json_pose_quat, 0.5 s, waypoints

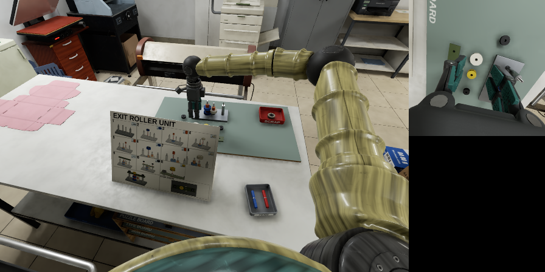R 843 -306 118, 1 0 -100, 85 -53 1, 55. Base. Head -24 46. Camera 123 -33 726, 64 -29 -72, -41 -91 0
{"arm": {"position": [0.843, -0.306, 0.118], "rotation": [0.003, 0.876, 0.483, 0.001], "gripper": 0.055}, "base": [0.000, 0.000, 0.000], "head": [-0.422, 0.799]}

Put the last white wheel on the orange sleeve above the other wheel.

{"arm": {"position": [0.843, -0.303, 0.030], "rotation": [0.000, 0.876, 0.483, 0.000]}, "head": [-0.420, 0.798]}
